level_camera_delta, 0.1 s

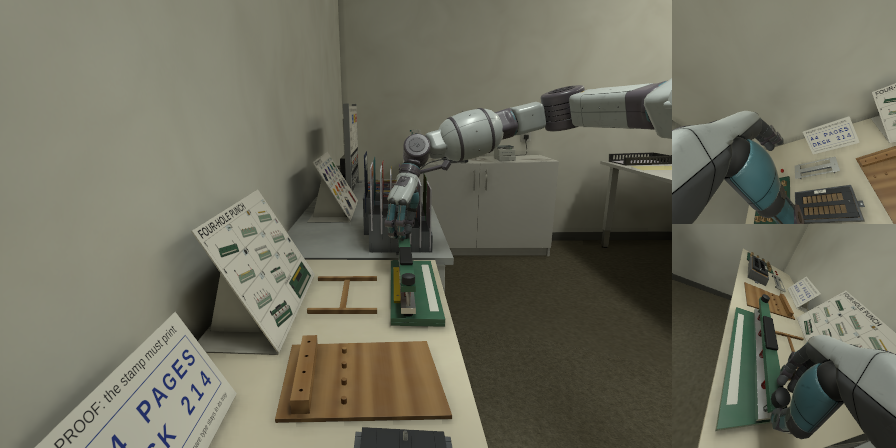R 183 358 1204, -1 100 0, -60 -1 -80, 37, tips 21 29 153, 33 87 155, 9 86 154. L 110 -110 403, 0 100 0, 98 0 20, 119, tips 22 14 152, 30 -130 154, 6 -130 154. Camera 479, -1 26 96, 100 4 0

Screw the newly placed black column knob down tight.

R500499500499500500498t500501500i500498500m500498500 L501500500
